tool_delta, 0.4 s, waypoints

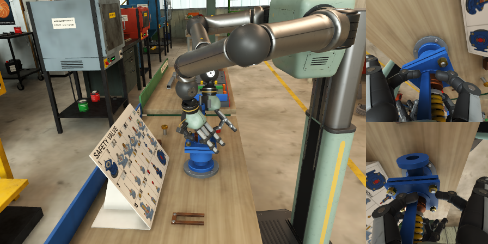R 88 502 1037, -2 97 -26, 100 0 -9, 31, tips 0 -26 129, 23 100 131, 0 23 131, -23 102 129. L 36 504 947, 14 97 19, -79 0 62, 27, tips 0 25 129, 23 -100 131, 0 -19 128, -23 -99 132. Base. Camera 1434, -2 40 91, 100 4 0

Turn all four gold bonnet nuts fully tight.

R502515504505499517499t500500500i500504496m500500500r500500500 L513523496514503559503t500500500i500497497m500496502r500496496
